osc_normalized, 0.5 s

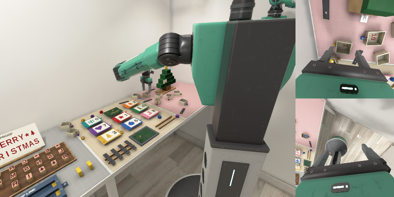R 492 -303 1244, 0 0 -100, 0 -100 0, 110. L 627 498 832, -1 1 -100, -61 -79 0, 74. Base. Camera -631 201 1366, 88 20 -43, 20 -98 -6

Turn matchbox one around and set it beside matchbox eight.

[0.000, 0.000, 0.000, 0.000, 0.000, 0.000, -1.00, -0.001, 0.022, -0.149, -0.001, 0.002, 0.010, -0.34, 0.000, 0.000, 0.000]
